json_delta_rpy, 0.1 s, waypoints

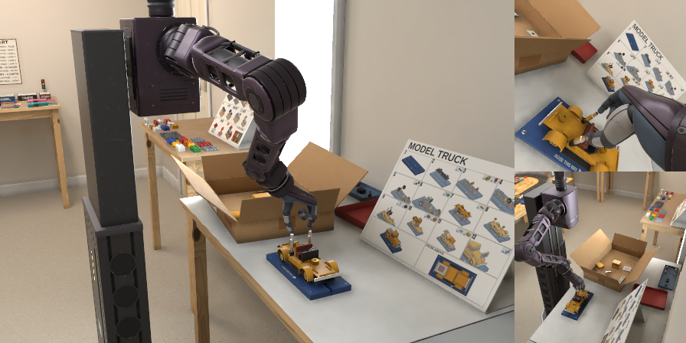R 282 -271 112, 6 0 -100, 100 0 6, 23, tips 12 14 104, 13 64 105, 5 37 62, -9 34 56, -18 33 50. Base. Camera -273 -1261 575, 39 88 -28, 91 -41 -1

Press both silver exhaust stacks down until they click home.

{"arm": {"position": {"x": -0.1, "y": 0.1, "z": -11.8}, "rotation": {"roll": 0.0, "pitch": 0.5, "yaw": 0.7}, "thumb": {"thumb_x": 0.2, "thumb_y": -0.2, "thumb_z": -0.1}, "middle": {"middle_x": -0.2, "middle_y": -0.8, "middle_z": -0.6}, "ring": {"ring_x": -0.1, "ring_y": -0.1, "ring_z": -0.6}, "little": {"little_x": 0.7, "little_y": 0.2, "little_z": 0.0}}, "base": {"forward": -0.2, "left": 0.0, "turn_left": 0.0}}
